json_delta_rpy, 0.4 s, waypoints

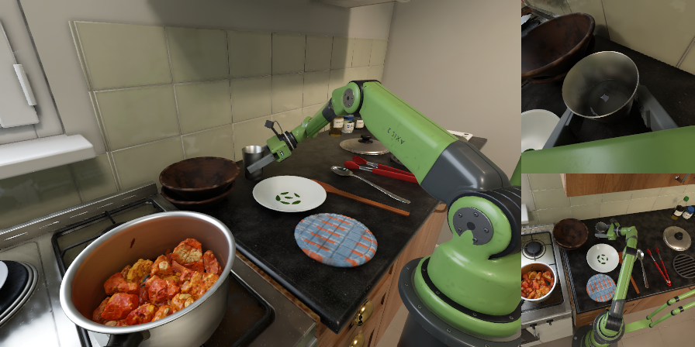R 604 -97 38, 51 71 -50, 81 -58 0, 67. Camera 11 405 370, 66 -62 -42, -69 -73 -2

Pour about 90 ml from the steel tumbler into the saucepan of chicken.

{"arm": {"position": {"x": 0.0, "y": 0.0, "z": 4.0}, "grip": 0.55}}
